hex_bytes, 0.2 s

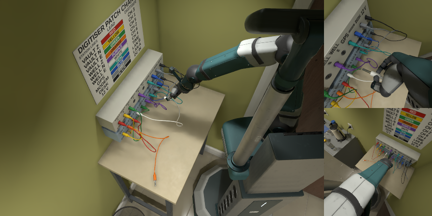R -11 909 677, -69 66 -31, 31 65 70, 2, tips 18 34 107, 19 56 109, 7 45 62. Base. Camera 2004, -3 82 57, 100 4 0

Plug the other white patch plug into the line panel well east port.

98B85D8BF7FC85E870FF7800800800800800800800800800800800800
